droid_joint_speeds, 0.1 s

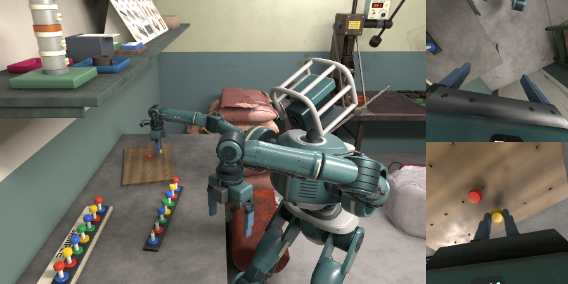R joints 88 107 -79 54 -95 97 -2, 136 -782 47, -1 0 -100, -79 -62 1, 27. L joints 124 12 -102 67 -57 99 -126, 492 43 232, 0 0 -100, 0 100 0, 110. Torso joints 237. Base. Camera 1004 509 752, -64 -66 -40, -72 70 0

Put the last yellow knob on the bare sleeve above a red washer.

[-0.02, 0.14, 0.11, 0.79, 0.10, 0.16, 0.66, 0.80, 0.00, -0.01, 0.00, -0.01, 0.00, 0.00, 0.00, 0.00, 0.000, 0.000, 0.000, 0.00]
